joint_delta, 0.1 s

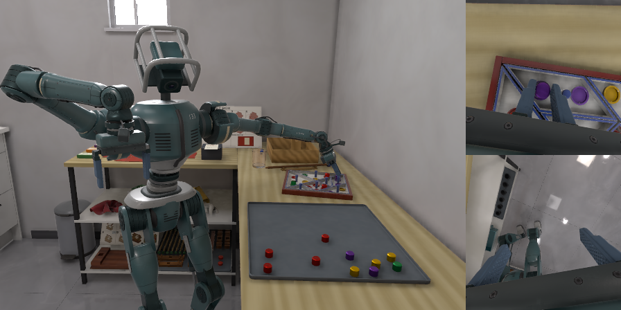R joints -21 128 34 112 -55 83 -141, 382 -291 291, 0 0 -100, 0 -100 0, 110. L joints 126 108 -129 50 -85 52 -22, 228 843 51, 40 30 -87, 60 -80 0, 24. Torso joints 441. Base. Camera 1216 -552 583, -78 57 -26, 59 81 1

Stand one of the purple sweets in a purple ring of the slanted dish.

L507500484496508492496499 B500500500
